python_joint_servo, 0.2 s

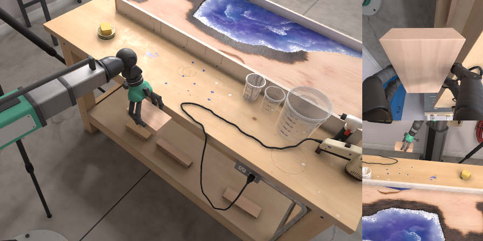R joints -37 86 104 -25 -87 -7, 657 331 968, 30 -30 -91, 71 71 0, 83, tips 19 -49 147, 18 50 147, -18 49 147, -18 -50 147. Torso joints 861. Camera 616 -393 1870, 14 60 -79, 99 -12 9
arm.servo_j([-0.649, 0.086, 0.104, -0.434, -1.515, -0.122])
arm.gripper.move(0.083)
arm.move_thumb(0.019, -0.049, 0.147)
arm.move_index(0.018, 0.050, 0.147)
arm.move_middle(-0.018, 0.049, 0.147)
arm.move_ring(-0.018, -0.050, 0.147)
torso.move(0.861)

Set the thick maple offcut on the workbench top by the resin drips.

arm.gripper.move(0.069)
arm.move_thumb(0.019, -0.019, 0.143)
arm.move_index(0.018, 0.006, 0.138)
arm.move_middle(-0.018, 0.003, 0.137)
arm.move_ring(-0.018, -0.002, 0.136)
